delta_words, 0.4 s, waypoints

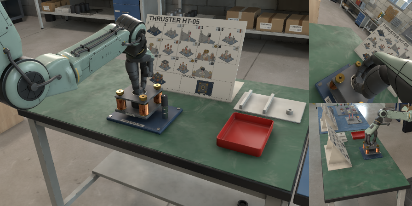R -78 456 967, -1 100 0, 17 0 99, 18, tips 19 38 148, 31 75 149, 8 76 150, -13 49 70. Base. Camera 565, -2 47 88, 100 5 0

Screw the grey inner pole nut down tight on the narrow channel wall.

R left 1 away 1 cw 26 close 14t503527490i497487496m499485494r500503497 B500500500
